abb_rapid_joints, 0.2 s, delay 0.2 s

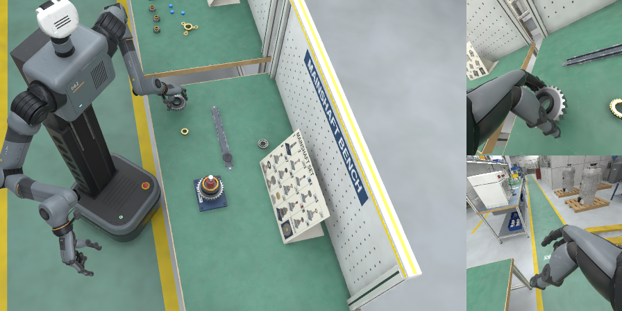R joints -12 40 18 124 19 -74 94, 515 -501 404, 62 25 -74, 29 -95 -8, 48, tips 17 2 124, 28 90 125, 6 44 75, -13 40 66. L joints -42 46 -32 116 -27 -71 130, 233 377 72, 10 -2 -99, -26 -96 -1, 86, tips 17 7 124, 28 -96 126, 6 -95 125, -14 -42 57. Torso joints 861. Base. Camera 1062 -663 1922, -21 44 -87, 85 52 6
T_ROB_R: MoveAbsJ [-11.7,40.5,18.1,124.2,19.5,-73.6,94.0], vmax, fine, tool0;
T_ROB_R: g_MoveTo 48.3;
T_ROB_R: Set_thumb [16.9,2.3,123.8];
T_ROB_R: Set_index [27.5,90.2,125.4];
T_ROB_R: Set_middle [5.6,44.0,74.8];
T_ROB_R: Set_ring [-13.1,40.5,66.4];
T_ROB_L: MoveAbsJ [-41.6,46.4,-31.5,116.1,-26.6,-70.8,130.5], vmax, fine, tool0;
T_ROB_L: g_MoveTo 85.8;
T_ROB_L: Set_thumb [16.5,6.5,123.7];
T_ROB_L: Set_index [28.1,-96.4,126.2];
T_ROB_L: Set_middle [5.6,-95.0,124.6];
T_ROB_L: Set_ring [-13.5,-42.5,56.7];
Set_torso [860.9];
Set_base [0.0,0.0,0.0];

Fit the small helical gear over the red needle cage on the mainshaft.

T_ROB_R: MoveAbsJ [-11.8,40.5,18.2,124.1,19.6,-73.5,93.9], vmax, fine, tool0;
T_ROB_R: g_MoveTo 48.4;
T_ROB_R: Set_thumb [16.9,2.0,123.8];
T_ROB_R: Set_index [27.4,90.6,125.3];
T_ROB_R: Set_middle [5.6,44.0,74.9];
T_ROB_R: Set_ring [-13.3,40.5,66.1];
T_ROB_L: MoveAbsJ [-37.8,45.3,-32.6,118.0,-25.5,-73.9,125.9], vmax, fine, tool0;
T_ROB_L: g_MoveTo 71.2;
T_ROB_L: Set_thumb [19.5,-29.5,125.7];
T_ROB_L: Set_index [27.1,-81.6,128.2];
T_ROB_L: Set_middle [5.6,-73.6,121.7];
T_ROB_L: Set_ring [-13.5,-43.2,56.0];
Set_base [-0.1,0.0,0.0];
